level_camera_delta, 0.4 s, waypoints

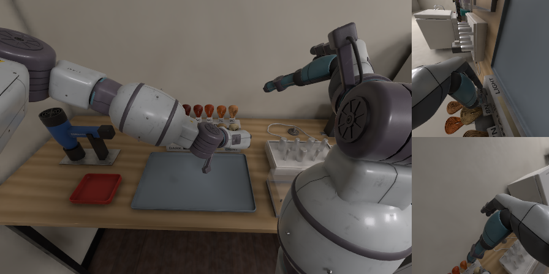R 195 138 401, -36 39 84, 80 -33 50, 119, tips 21 -14 152, 30 130 154, 6 130 155. L 112 481 583, -2 55 84, -100 1 -3, 8, tips 22 -38 153, 23 -77 155, 9 -55 81. Camera 539, 0 63 78, 100 0 0

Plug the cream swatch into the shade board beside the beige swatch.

R500500501t500500500 L500506501500500499492t503491498i501509497m500499498
